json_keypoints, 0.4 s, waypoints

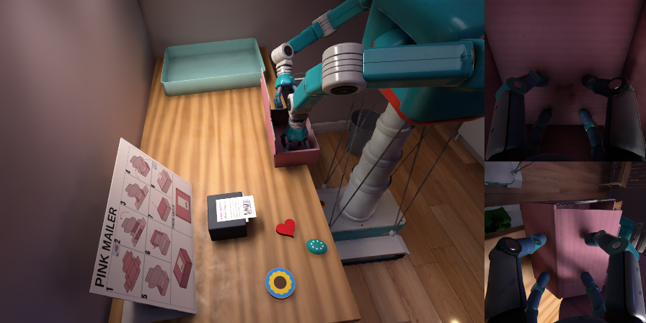R 378 -143 89, 1 77 -64, 71 44 55, 69, tips 0 -41 123, 41 0 123, 0 41 123, -41 0 123. L 383 25 15, 1 1 -100, -71 -71 -1, 60, tips 0 37 123, 37 0 123, 0 -37 123, -37 0 123. Base. Camera 605 751 795, -2 -66 -75, -99 9 -6
{"right": {"points": [376.6, -234.8, 165.6, 346.3, -162.4, 64.5, 409.6, -122.8, 113.0], "thumb": [0.0, -41.3, 122.9], "index": [41.4, 0.0, 122.6], "middle": [0.0, 41.1, 123.0], "ring": [-41.3, 0.0, 123.3]}, "left": {"points": [381.9, 24.0, 135.1, 354.4, -3.3, 14.7, 410.9, 53.3, 15.5], "thumb": [0.0, 36.6, 123.1], "index": [37.1, 0.0, 122.9], "middle": [0.0, -36.8, 123.2], "ring": [-36.5, 0.0, 123.1]}, "base": [0.0, 0.0, 0.000]}

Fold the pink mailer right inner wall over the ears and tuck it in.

{"right": {"points": [379.0, -204.9, 169.1, 348.0, -166.1, 50.9, 412.1, -113.3, 85.8], "thumb": [0.0, -41.4, 122.9], "index": [41.6, 0.0, 123.7], "middle": [0.0, 42.4, 123.1], "ring": [-41.6, 0.0, 123.3]}, "left": {"points": [381.6, 25.8, 122.7, 353.2, -1.9, 2.4, 410.5, 55.5, 3.0], "thumb": [0.0, 37.5, 123.3], "index": [46.6, 0.0, 124.9], "middle": [0.0, -37.2, 123.4], "ring": [-36.6, 0.0, 124.9]}, "base": [0.1, 0.0, 0.000]}
